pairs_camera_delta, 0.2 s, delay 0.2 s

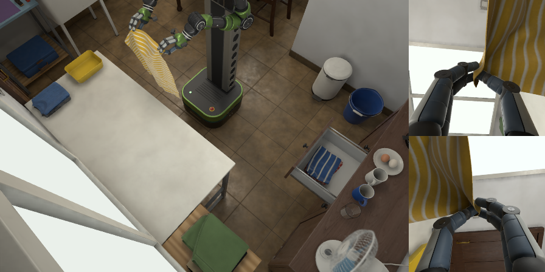R -387 -578 1502, -46 81 -36, -3 -42 -91, 0, tips 0 -4 142, 12 5 144, -12 6 145. L -224 -444 1435, -84 50 -20, 3 42 91, 0, tips 0 3 141, 12 -4 144, -12 -6 145. Base. Camera 1827, -3 -42 -91

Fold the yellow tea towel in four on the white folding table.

R: position x=+5 y=+17 z=+37 rotation rx=+6.8 ry=+3.3 rz=-1.7 thumb thumb_x=+0 thumb_y=+17 thumb_z=-9 index index_x=+0 index_y=-14 index_z=-7 middle middle_x=+0 middle_y=-15 middle_z=-7 | L: position x=+5 y=+17 z=+36 rotation rx=+4.0 ry=+5.7 rz=-2.8 thumb thumb_x=+0 thumb_y=-15 thumb_z=-9 index index_x=+0 index_y=+13 index_z=-7 middle middle_x=+0 middle_y=+15 middle_z=-7 | base forward=+0 left=+0 turn_left=+0.0
